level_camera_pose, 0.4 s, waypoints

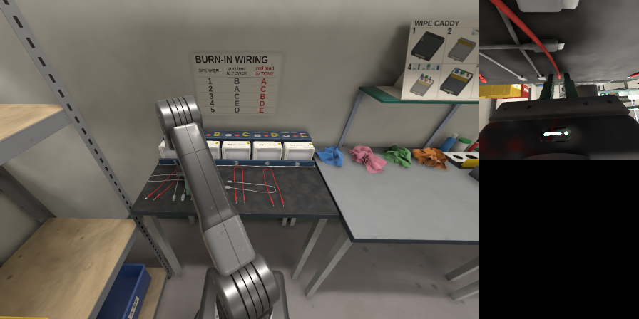R -214 605 540, 11 69 -71, 99 0 14, 19. Base. Head 3 38. Camera 623, 0 62 79, 100 0 0
R447651385511569429599500514019 B500500500 E500500

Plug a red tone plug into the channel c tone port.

R447652385509569429599500513000
